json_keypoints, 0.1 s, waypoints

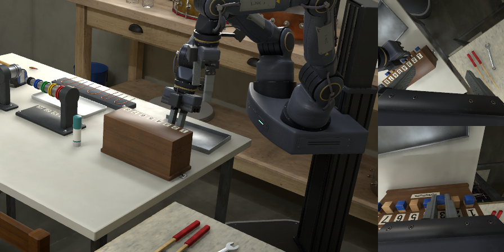R 520 237 89, 20 18 -96, -67 75 0, 16. L 495 396 283, 0 0 -100, 0 100 0, 110. Camera 897 1808 808, -24 -89 -40, -97 22 9
{"right": {"points": [496.6, 216.0, 204.8, 532.1, 224.0, 89.1, 508.2, 250.8, 89.2]}, "left": {"points": [495.6, 396.5, 403.2, 495.3, 461.3, 283.1, 495.5, 331.3, 283.3]}}

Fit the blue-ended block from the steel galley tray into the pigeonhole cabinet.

{"right": {"points": [502.9, 222.3, 204.7, 542.1, 226.6, 89.1, 511.5, 260.9, 89.1]}, "left": {"points": [495.3, 396.2, 403.3, 495.1, 461.1, 283.3, 495.3, 331.1, 283.4]}}
